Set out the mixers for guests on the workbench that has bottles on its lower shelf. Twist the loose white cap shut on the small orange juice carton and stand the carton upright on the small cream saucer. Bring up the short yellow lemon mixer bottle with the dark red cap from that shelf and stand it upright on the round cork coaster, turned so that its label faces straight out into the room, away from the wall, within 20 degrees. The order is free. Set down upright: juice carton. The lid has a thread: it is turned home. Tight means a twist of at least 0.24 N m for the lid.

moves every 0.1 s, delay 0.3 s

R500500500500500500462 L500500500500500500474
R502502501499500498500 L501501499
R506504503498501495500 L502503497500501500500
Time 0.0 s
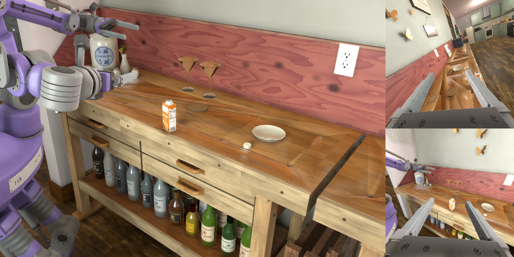C527 R454569455521518596597504478080e357538454 L440573596590510457456524414080e338535536

R513508508495502489500 L504507494499502501500
R521513513491503483500 L506511491499503502500
R529518517486504477500 L509516487499504503500
R536522520483504472500 L512520483499505503500
R539525522480503470500 L514523480498506503500
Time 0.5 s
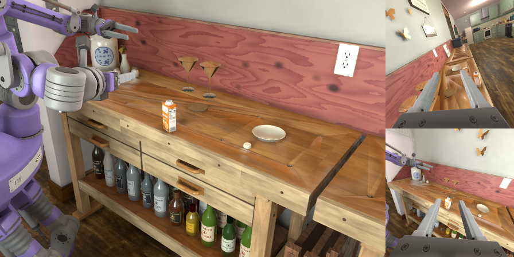C527 R458572458525521595597492476042e357538454 L441575595589510455454523414054e339535537

R540526523477503470500 L515526478498507504500
R541527523475502471500 L515527476498508505500
R541527523474501472500 L515527476499508504500
R541527523473500474500 L516528477499507504500
R542527523471499476500 L516528477499507505500
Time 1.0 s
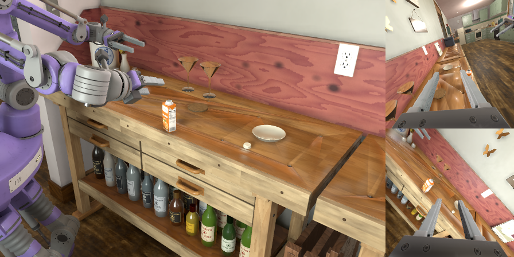C527 R478584469544534583577438485042e358538457 L448587584583514446444517419054e341534544

R542527523470497478500 L515527476499508505500
R542527523469496479500 L515527476499507505500
R542528524468495481500 L515528477499507505500
R542528524467494483500 L515527477499507504500
R543529524466493486500 L516527477500507504500
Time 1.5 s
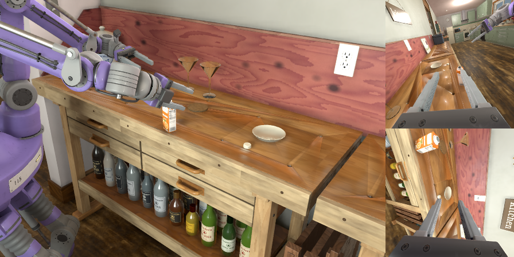C527 R500599482560548564541413527042e363540459 L457601572573519434432511428054e349535553

R543528524466491488500 L516527477500507505500
R542528524467490490500 L515528478500507505500
R541528524467489492500 L513529479500506504500
R539530522468489495500 L512529481500505503500
R537534519469488497500 L510529485500504502500
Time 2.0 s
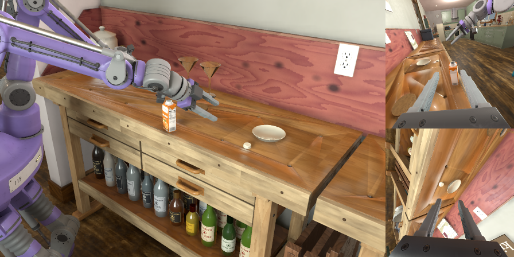C527 R522614495568561540510438578042e378547465 L465616559562523425423504437054e362538561

R531535514473489499500 L508527489
R523534509478490500500 L506522492500501501500
R515527504485493500500 L503516494
R508519501491496500500 L501510496
R503510500495498500500 L500505498
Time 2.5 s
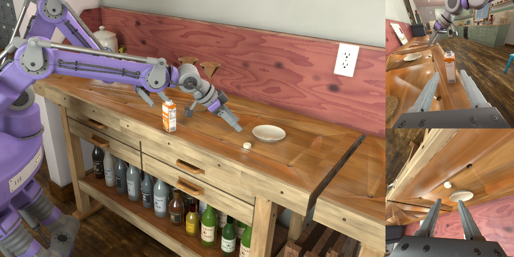C527 R541631506567572518487488598042e397565474 L471631551556525421418500442054e376545567

L500502500
hold
hold
R501500500
R502502500 L502501497
R504505500 L506502492500501500500
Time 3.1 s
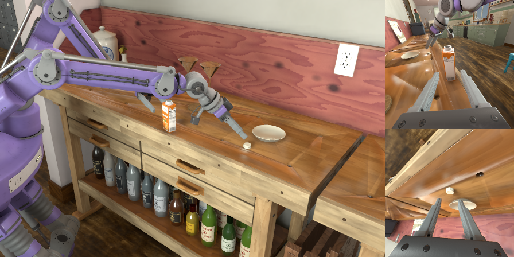C527 R544638506566574513481500598042e403573477 L472635550555526421418500443054e380548568

R508510501 L510504486500502500500
R511515502 L514506481500502500500
R510515501 L516507478
R507513501 L515507477500501500497
R505512501 L513506478500500500496
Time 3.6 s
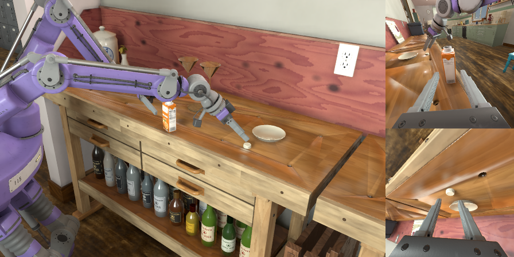C527 R547641506566574513481500598042e405576477 L475636545554526420417500444054e382549567

R504511501500500500497 L513506480
R503509500500500500496 L510505484500500500497
R502507500 L507504490
R501504500500500500497 L503502495500500500497
hold
